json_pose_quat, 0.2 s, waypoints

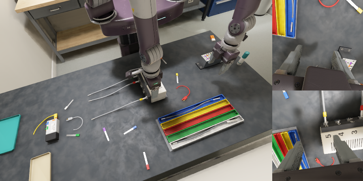R 405 -88 166, 0 0 -100, -100 0 0, 70. L 404 267 166, -1 0 -100, -100 -1 1, 70. Base. Camera 737 -226 715, -54 11 -84, 33 94 -9
{"right": {"position": [0.405, -0.088, 0.166], "rotation": [0.002, -0.709, 0.705, -0.001], "gripper": 0.070}, "left": {"position": [0.404, 0.267, 0.166], "rotation": [0.004, 0.710, -0.704, -0.002], "gripper": 0.070}, "base": [0.000, 0.000, 0.000]}

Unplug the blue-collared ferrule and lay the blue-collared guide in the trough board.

{"done": true}
